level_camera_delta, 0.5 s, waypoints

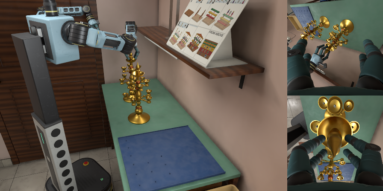R -93 425 1468, 0 100 0, 96 0 29, 39, tips 18 -27 131, 19 27 131, -19 27 131, -19 -27 131. L -350 296 1598, 41 81 -43, -7 50 86, 112, tips 19 66 131, 19 -66 131, -19 -66 131, -19 66 131. Base. Camera 782, 0 45 89, 100 1 0

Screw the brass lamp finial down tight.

R513500519500349500501t500500500i500500500m500500500r500500500 L500500500 B500500500
